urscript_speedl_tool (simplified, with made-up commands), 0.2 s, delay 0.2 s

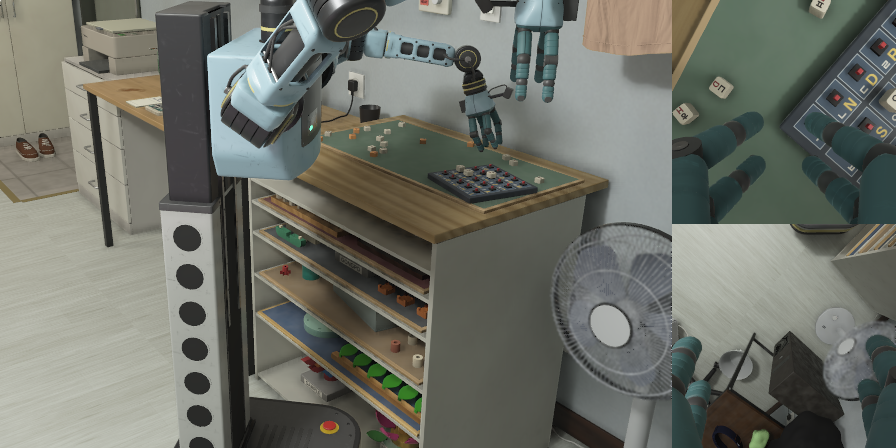R 292 239 1116, 0 100 0, 15 0 99, 112, tips 19 -66 131, 19 66 131, -19 66 131, -19 -66 131. L 400 555 1866, 31 94 -16, -44 -1 -90, 28, tips 19 22 131, 19 -22 131, -19 -22 131, -19 22 131. Base. Camera 636, 0 39 92, 100 -1 0

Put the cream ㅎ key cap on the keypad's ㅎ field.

right: speedl(in_tool([0.000, 0.000, 0.000, 0.00, 0.00, 0.00]), a=5)
right: rq_move(0)
right: set_thumb([0.000, 0.000, 0.000])
right: set_index([0.000, 0.000, 0.000])
right: set_middle([0.000, 0.000, 0.000])
right: set_ring([0.000, 0.000, 0.000])
left: speedl(in_tool([0.075, -0.130, 0.090, 0.31, -0.01, -0.85]), a=5)
left: rq_move(191)
left: set_thumb([0.000, 0.000, 0.000])
left: set_index([0.000, 0.000, 0.000])
left: set_middle([0.000, 0.000, 0.000])
left: set_ring([0.000, 0.000, 0.000])
set_base([0.000, 0.000, 0.00])
